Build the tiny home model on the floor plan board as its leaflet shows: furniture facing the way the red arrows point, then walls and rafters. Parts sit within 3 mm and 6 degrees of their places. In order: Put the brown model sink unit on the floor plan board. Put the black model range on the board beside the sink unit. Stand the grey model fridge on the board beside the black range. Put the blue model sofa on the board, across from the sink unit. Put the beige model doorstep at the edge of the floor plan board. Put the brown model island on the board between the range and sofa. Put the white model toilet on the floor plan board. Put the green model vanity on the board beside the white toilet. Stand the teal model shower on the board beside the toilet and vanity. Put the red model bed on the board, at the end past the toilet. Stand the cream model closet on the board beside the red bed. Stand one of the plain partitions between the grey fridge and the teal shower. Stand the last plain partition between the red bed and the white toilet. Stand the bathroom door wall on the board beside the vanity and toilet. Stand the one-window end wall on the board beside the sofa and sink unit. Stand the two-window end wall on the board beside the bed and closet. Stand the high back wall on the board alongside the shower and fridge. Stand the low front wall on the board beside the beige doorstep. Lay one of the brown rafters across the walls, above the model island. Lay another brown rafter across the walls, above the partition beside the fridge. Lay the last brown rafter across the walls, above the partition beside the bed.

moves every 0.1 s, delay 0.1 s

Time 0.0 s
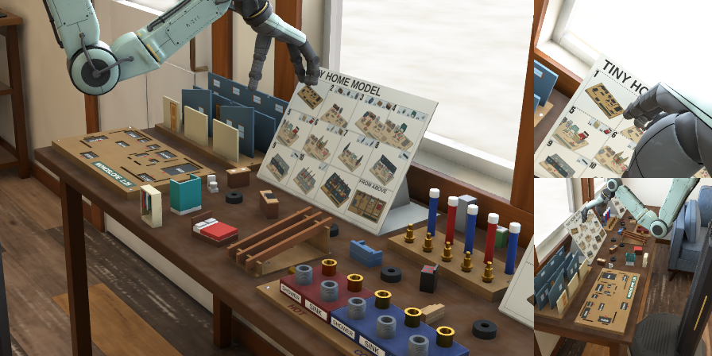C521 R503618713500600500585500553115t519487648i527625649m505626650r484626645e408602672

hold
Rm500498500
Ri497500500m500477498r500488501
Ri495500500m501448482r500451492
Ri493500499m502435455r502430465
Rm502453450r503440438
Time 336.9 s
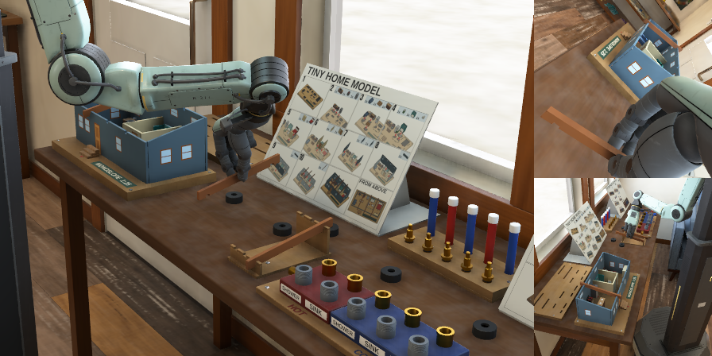C521 R481650657513598515442495581003t519545648i531567650m508567649r487551568e411594625

R472489543
R472490542
R472490543
R472491543
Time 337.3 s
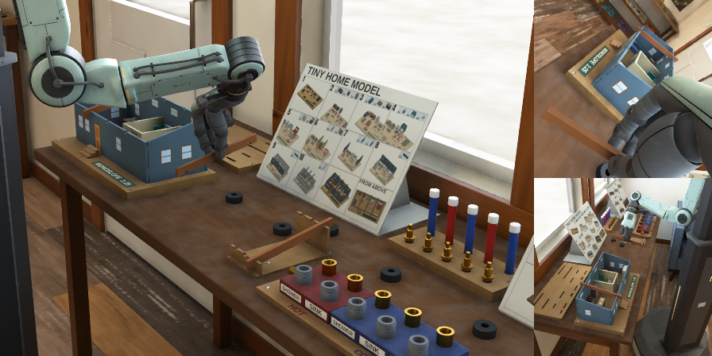C521 R468646676512598515442495581003t519545648i531567650m508567649r487551568e401596628

R472492543501500501500
R472492543
R472493543501500500500
R472493544
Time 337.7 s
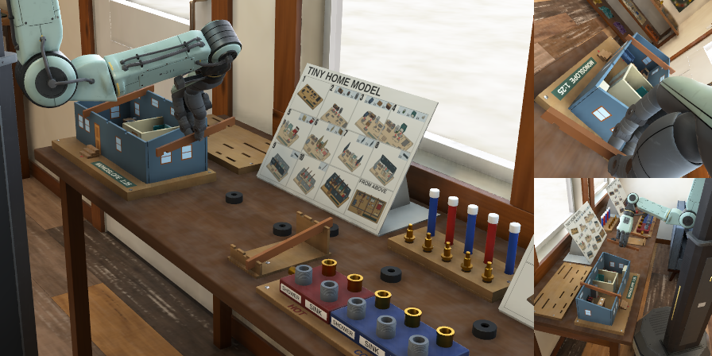C521 R456642695512598514442495581003t519545648i531567650m508567649r487551568e395596628

R472494544
R472495544
R472495544501500501500
R472496544
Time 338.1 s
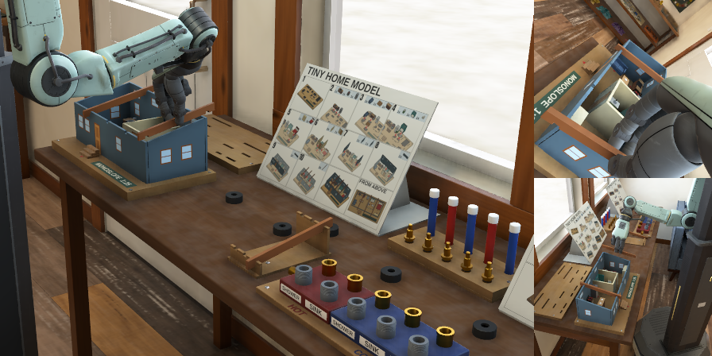C521 R444639715512598514442496581003t519545648i531567650m508567649r487551568e394596629

R472497544
R472497544
R472498544
R472500544
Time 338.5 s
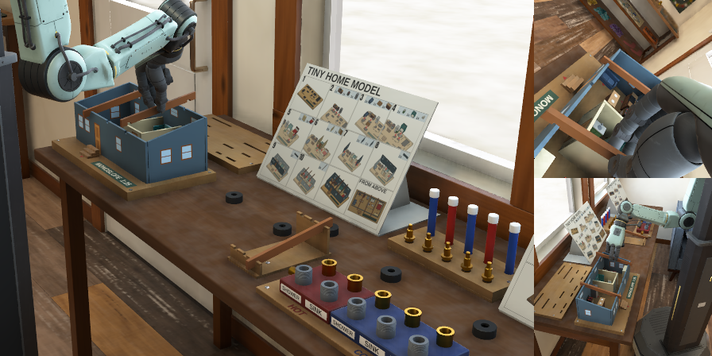C521 R433638732512598513442496581003t519545648i531567650m508567649r487551568e397596635

R472501543
R475503539
R478506534
R485509524
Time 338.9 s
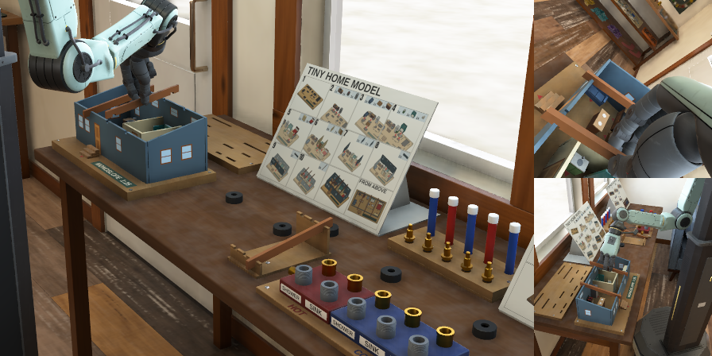C521 R420639752512598513442496581003t519545648i531567650m508567649r487551568e399594644

R492511513
R497507505
hold
hold
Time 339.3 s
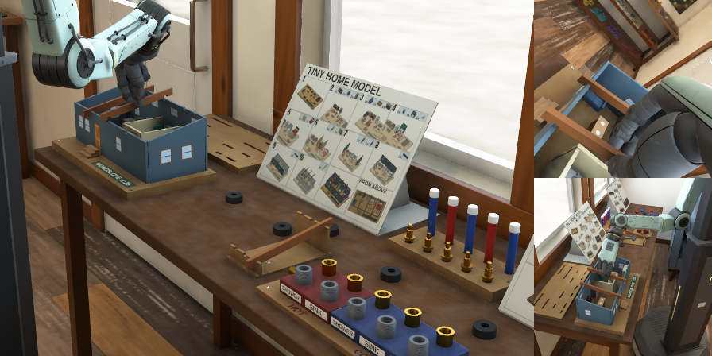C521 R416643757511598514442495581003t519545648i531567650m508567649r487551568e399593648

hold
R500502501500501500500
R500504501500502499500
R500504500
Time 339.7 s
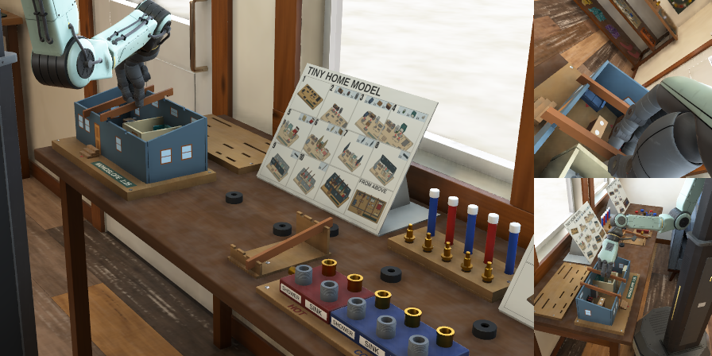C521 R416643757512598514443495582003t519545648i531567650m508567649r487551568e399593648

R499504500
R499504500
R499503500
R500502499
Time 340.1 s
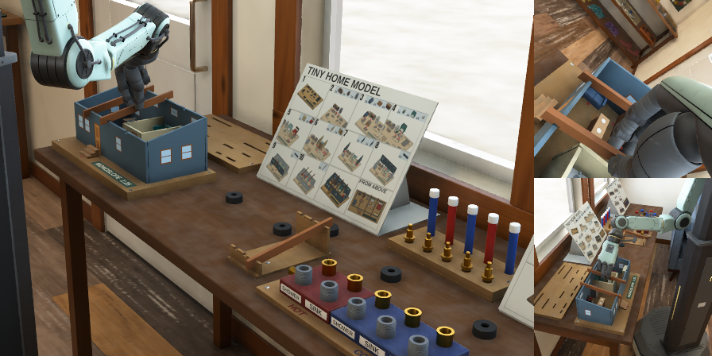C521 R416645757512598514443495582003t519545648i531567650m508567649r487551568e399593647

R501502498
R500502500
R499502502
R499502501
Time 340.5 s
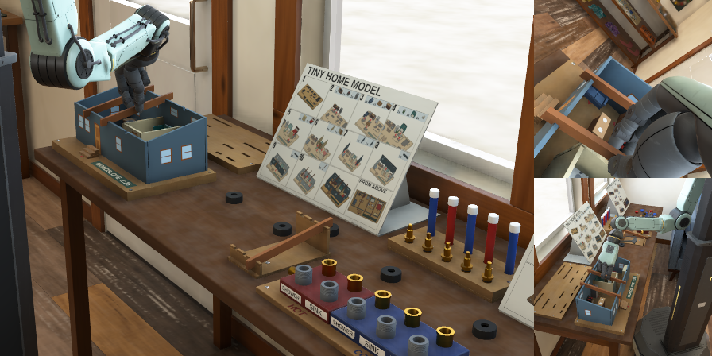C521 R416646757512598514443495582003t519545648i531567650m508567649r487551568e399594647

R500503499
hold
hold
Rt502510497i499494498m500496499
Rt501503499i500498499m500499499
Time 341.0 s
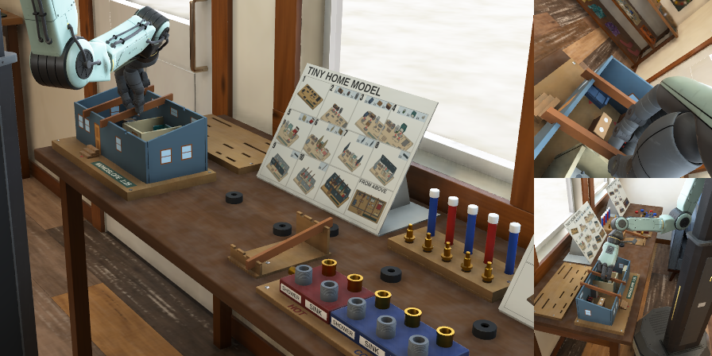C521 R416647757512598514443495582004t520544648i531567650m508568649r487551568e398594647

Rt500499500i500501500m500501500
hold
Rt500499500i500501500m500501500
Rt500499500i500501500m500501500
Rt500497500i500503500m500503500
Rt500496500i500504500m500504500
Rt500497500i500504500m500503500r500499502
Rm500502500r500499506
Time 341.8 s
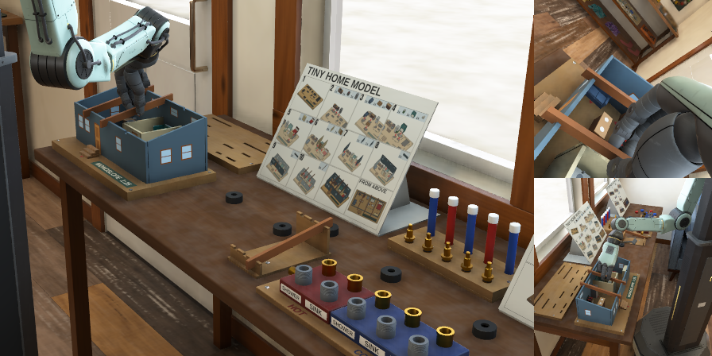C521 R416647757512598514443495582012t519540648i531571650m508571649r487551568e398594647

R500498500r500497508
R500492500i500501500r500498508
R500485500r500499506
R500482500
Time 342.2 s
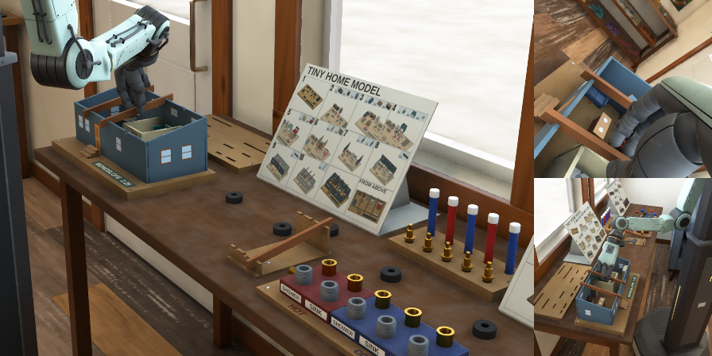C521 R416645757512598514443495582015t519539648i531573650m508573649r487549576e398594647

R500482500r500500502
R500489500
hold
hold
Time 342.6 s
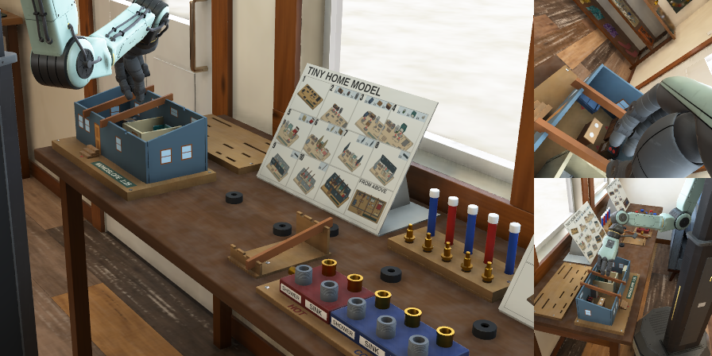C521 R416639757512598514443495582015t519539648i531574650m508573650r487548579e399593648

R505500493i500499500m500499500
R510501485t501503500i499498500
R517501475t500501500i500499500
R522502465
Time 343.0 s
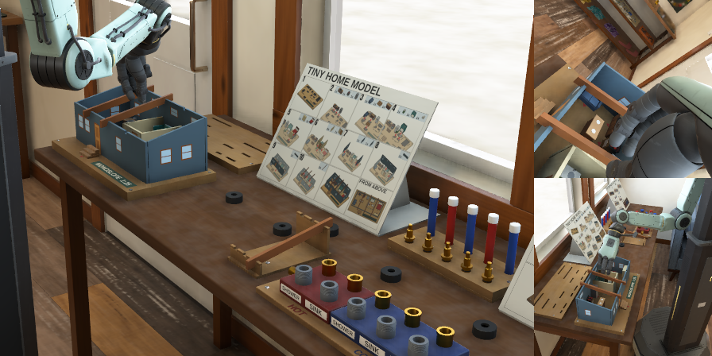C521 R418639754513598514443495582014t519539648i531573650m508573649r487548579e399594646

R527502459t500499500
R529502456500500500500
R530503455
R529504456
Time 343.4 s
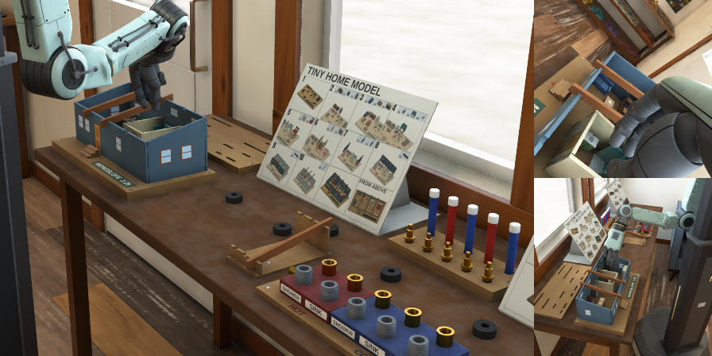C521 R430639737512598515443494582013t519540648i531573650m508572649r487548579e396596635

R529504456
R530504455
R530505455499499500500
R530505455
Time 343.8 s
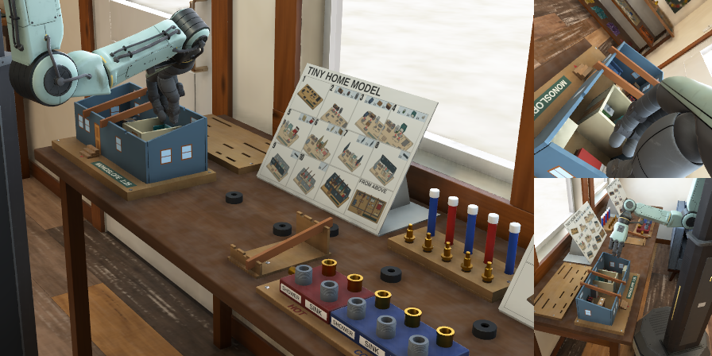C521 R442641717512598516443494582014t519540648i531573650m508572649r487548579e393596629

R530505455
R530506455
R530506456
R530506455
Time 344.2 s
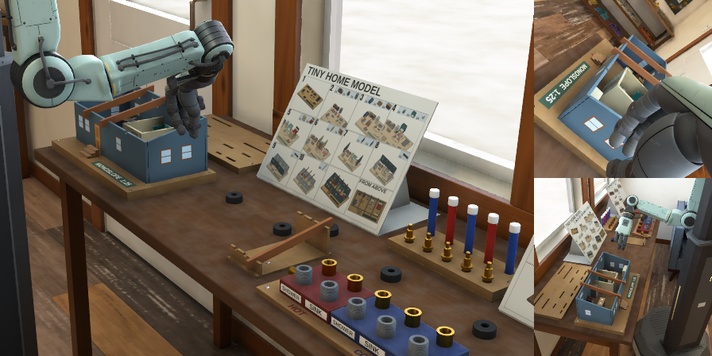C521 R455643697512598517442493582014t519540648i531573650m508572649r487548579e394596628

R530506455499500499500
R530507455
R530508456
R530508456
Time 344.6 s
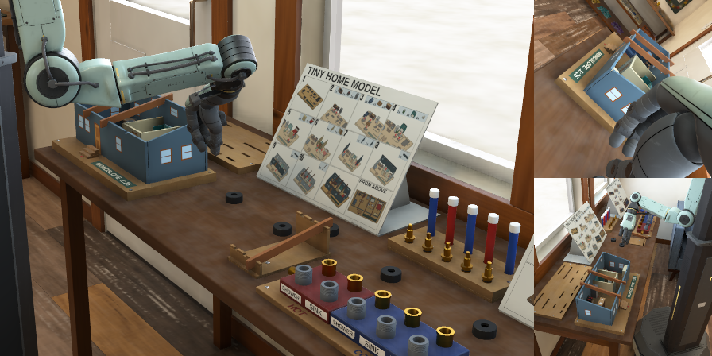C521 R468646677512598517442493581014t519540648i531573650m508572649r487548579e399596628

R530507455
R530508455
R530509455
R530509455499499500500
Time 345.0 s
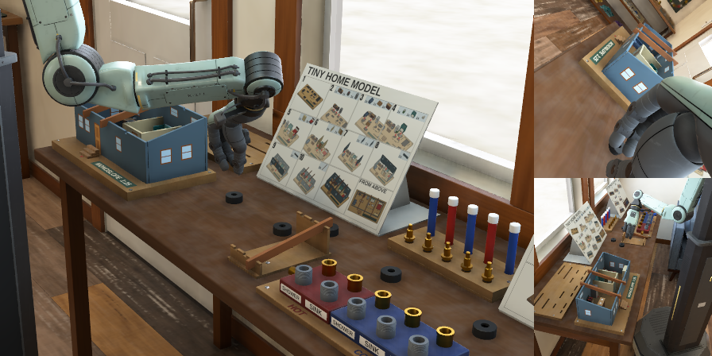C521 R481649657512598517442493581014t519540648i531573650m508572649r487548579e410594626

R530509456
R530509456
R530510456
R529510457
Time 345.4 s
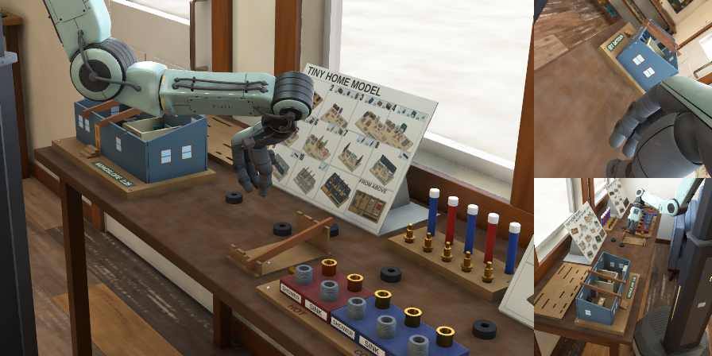C521 R494653638512598518442492581014t519540648i531573650m508572649r487548579e425590620

R525511462
R522512467
R516512476
R510510485
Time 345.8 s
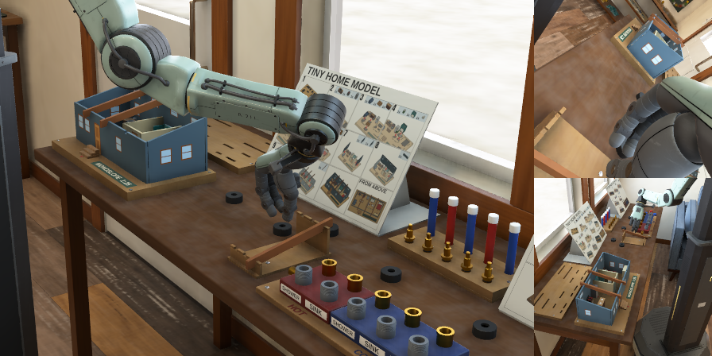C521 R505659620512598517442492581014t519540648i531573650m508572649r487548579e441581611

R504506493
R501502498
hold
hold
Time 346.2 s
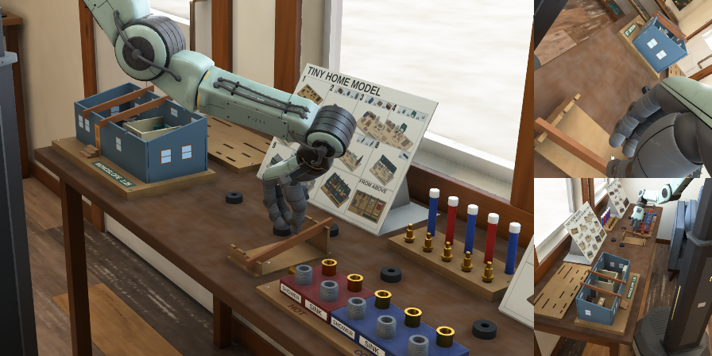C521 R508662616512598517442493581014t519540648i531573650m508572649r487548579e446578608

R501504500
R502510499
R502512499
R500513499
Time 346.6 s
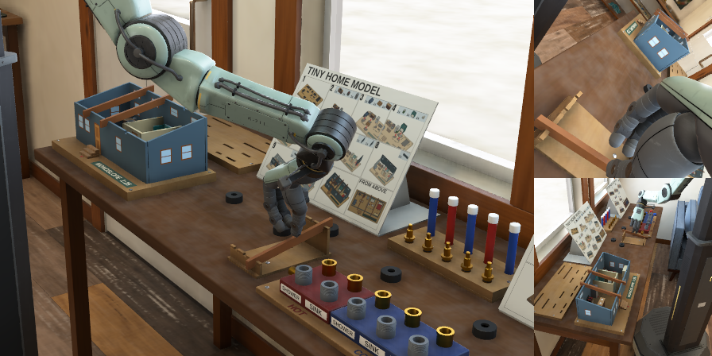C521 R508664616512598516442494581014t519540648i531573650m508572649r487548579e447577608

R500512500
R500510500e510490497
R500506500
hold
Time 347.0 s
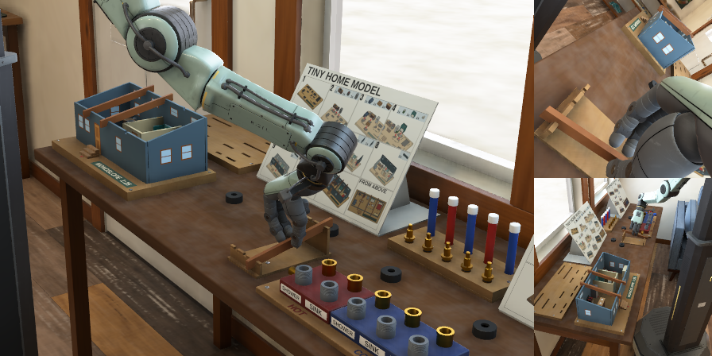C521 R508669616512598517442493581014t519540648i531573650m508572649r487548579e452573607

hold
Rt500501500i500498500m500499500
Rt500504500i500495500m500496500
Ri500495500
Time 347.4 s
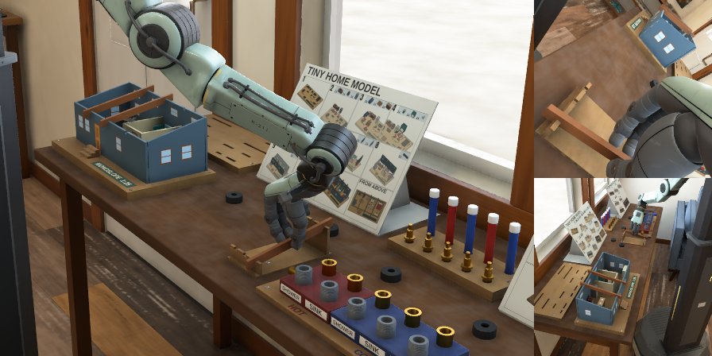C521 R508670616512598516442494581012t520540648i531572650m508572649r487548579e452572606

Rt500504500i500494500m500496500
Rt500504500m500495500
Rt500499500i499498499m500499500
Rt500505498i499496498m500498498r500500499
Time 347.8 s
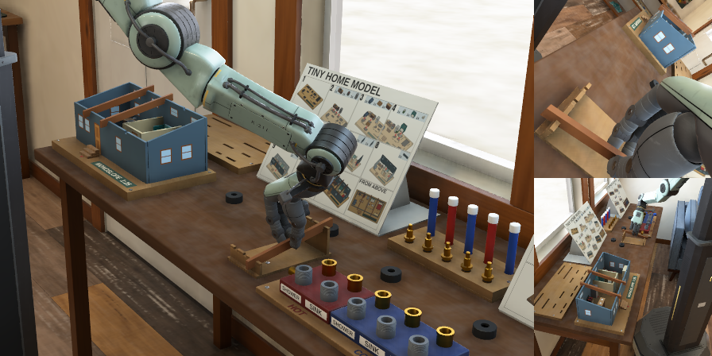C521 R508670616512598516442494581005t520543649i531567651m508568650r487548579e452572606

Rt501511496i498494497m499496497r500500496
R500499499t502515495i498493497m499494497
R500495499r500500496
R500491500i499492498r500500497
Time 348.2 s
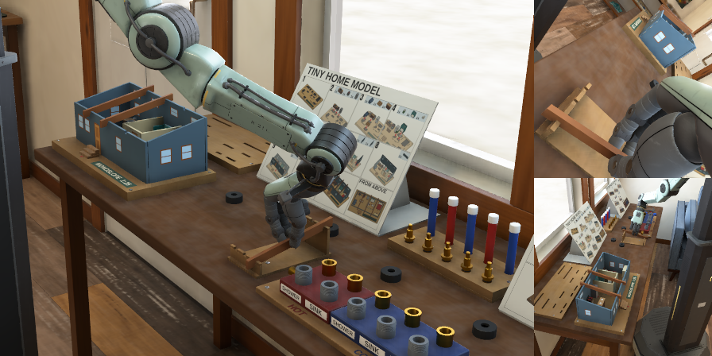C521 R508669616512598516442494581003t519545648i530567650m508568649r487548576e452572607

R500488500r500500497
R500488500r500501497
R499489500500499500500r500501497
R499490500
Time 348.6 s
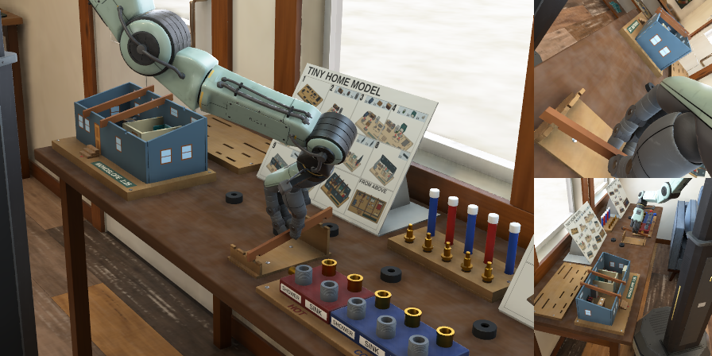C521 R508665616512598516442494581003t519545648i531567650m508568649r487549572e448575608

R500494501i498493497r500501497
hold
R500500500
Rr500501498
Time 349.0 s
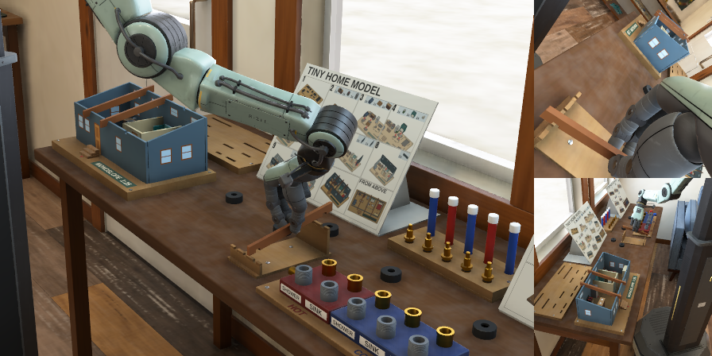C521 R508662616512598516441494581003t519545648i530567650m508567649r487550569e447577608

R499500501
R496498507
R491496514
R484495524
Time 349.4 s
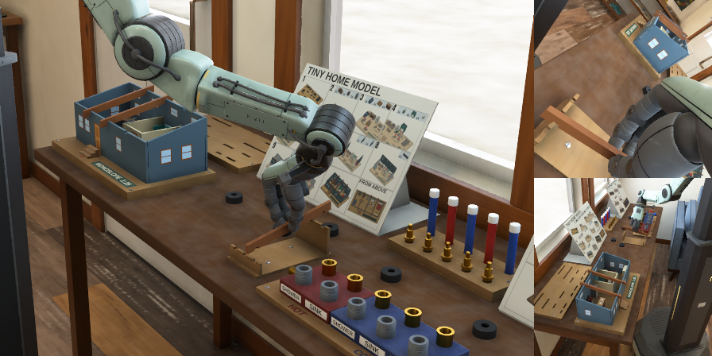C521 R507662618512598516441494581003t519545648i530567650m508567649r487551567e445578609

R479493532500501500500
R475491538
R472491543
R471491545
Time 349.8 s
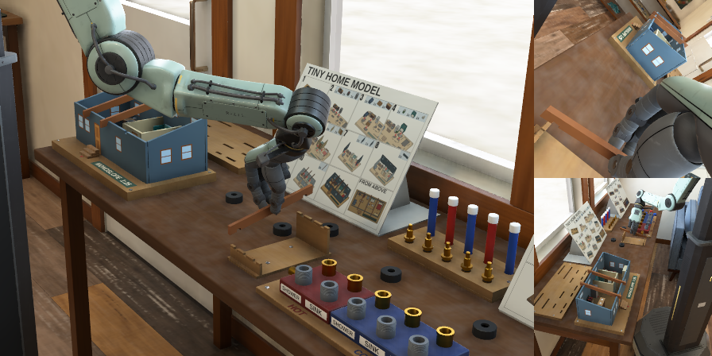C521 R499659630512598516442494581003t519545648i530567650m508567649r487551567e432586617

R471490545
R471490545501501500500
R470490545
R471490545
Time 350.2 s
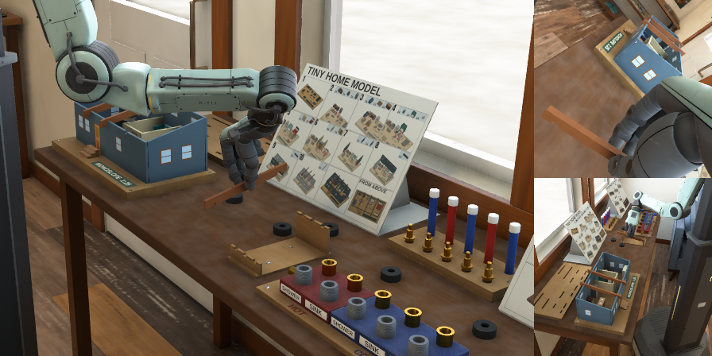C521 R486654650513598515442495582003t519545648i530567650m508567649r487551567e415592624

R471490546
R471490545
R471490545
R471489545
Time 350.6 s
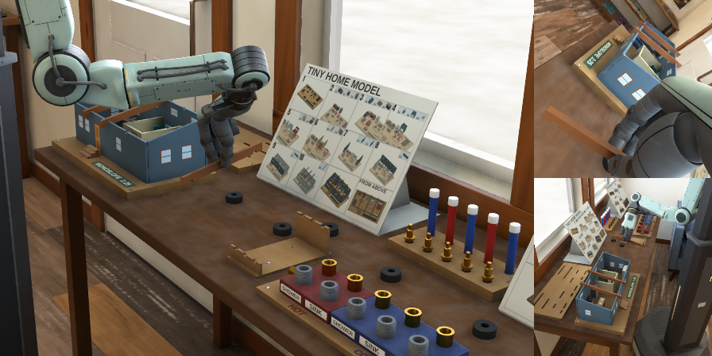C521 R472649673513598515443495582003t519545648i530567650m508567649r487551567e403595628

R470489545501501500500
R470490545t501513496r500501500
R471490546
R471490545
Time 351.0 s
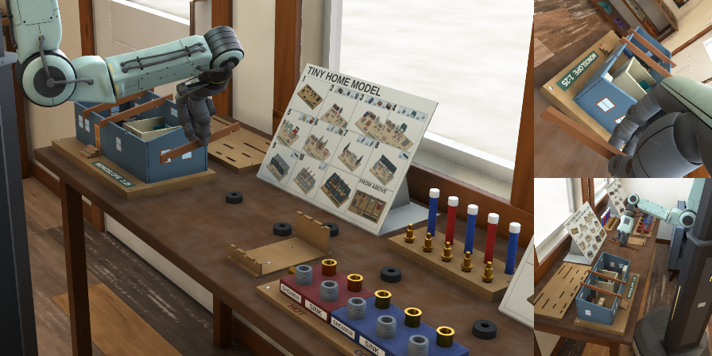C521 R459644693513598514443496582003t519545648i530567650m508567649r487552567e395596628

R471489545
R471489545502501500500
R471490546
R472491545
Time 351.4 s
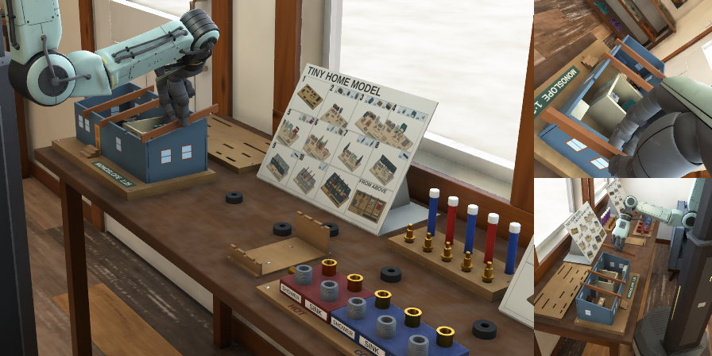C521 R446640713514598514444496583003t519545648i530567650m508568649r487552567e393596628

R473492544
R474499541
R477505536
R484510526
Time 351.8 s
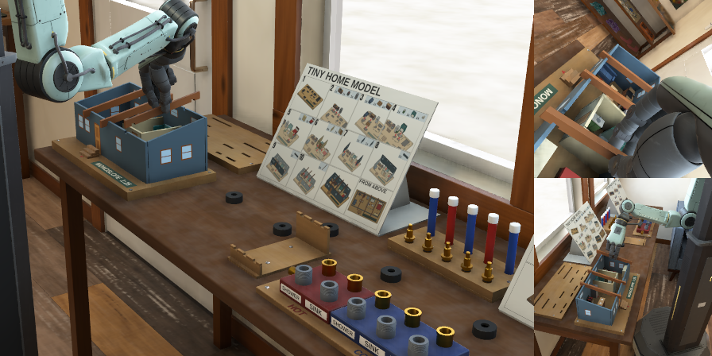C521 R434638731514598514444496583003t519545648i530567650m508568649r487552567e395595633

R492514513
R497511505
hold
hold
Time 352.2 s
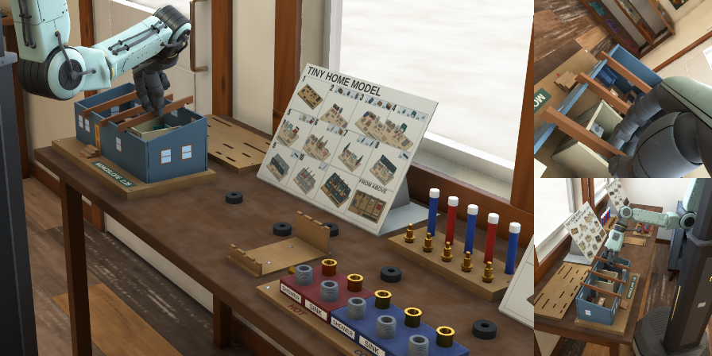C521 R431643737514598515444495583003t519545648i530567650m508568649r487552567e396595635

R500502501
R500505501500501501500
R500505500
R500505500
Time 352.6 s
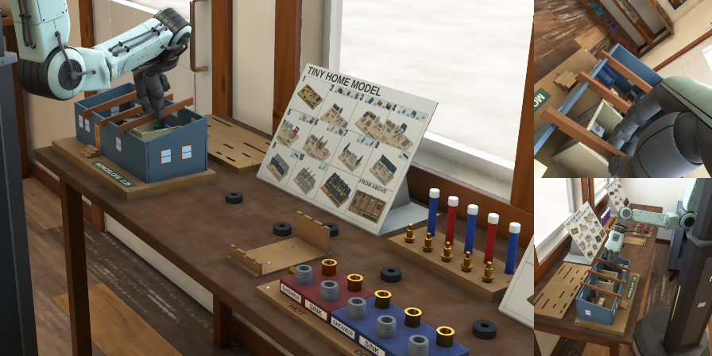C521 R431644737513598515445494583003t519545648i530567650m508568649r487552567e396595635

R500504500
R499503501
R500502500
R501501498
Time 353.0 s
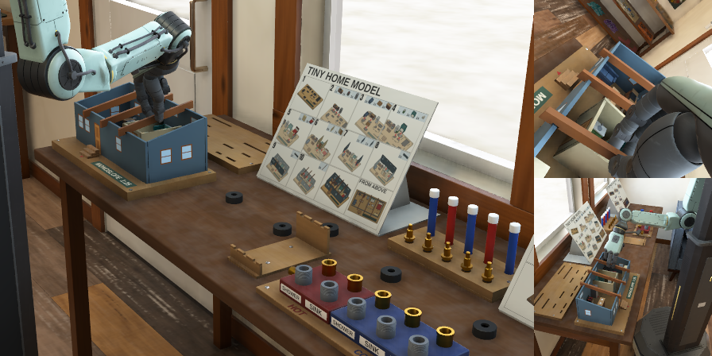C521 R431646737513598515445494583003t519545648i530566650m508568649r487552567e396595635

R500502499
R499502502
R499502501
R500503499
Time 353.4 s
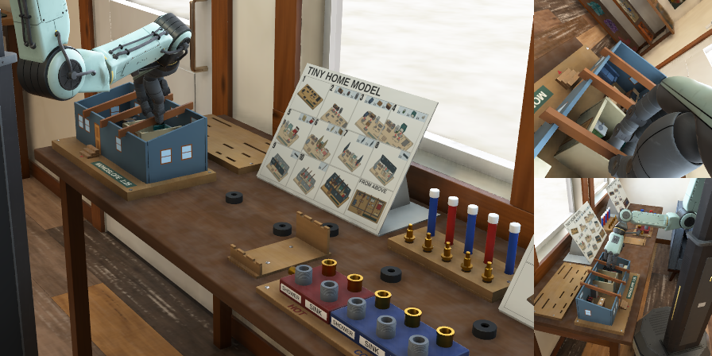C521 R431646737513598515445494583003t519545648i530566650m508567649r487552567e396595635

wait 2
Rt501510497i499495498m500496498
Rt500503499i500498499m500498499
Rt500499500i500501500m500501500
hold
Rt500499500i500501500m500501500
Rt500499500i500501500m500501500
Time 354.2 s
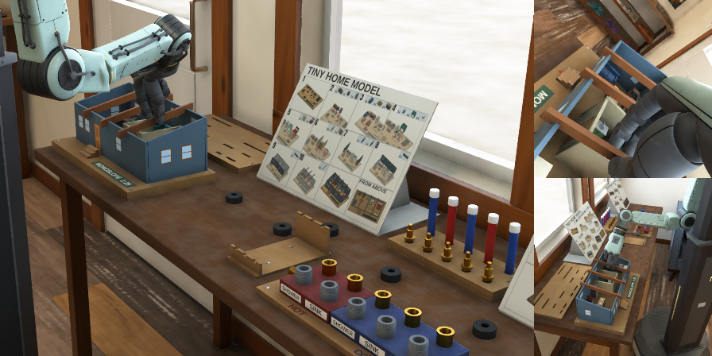C521 R431647737513598515445494583006t519543648i531568650m508569649r487552567e396595635

Rt500497500i500503500m500503500
Rt500496500i500504500m500504500
Rt501497500i500504500m500503500r500499502
Ri500503500r500497507
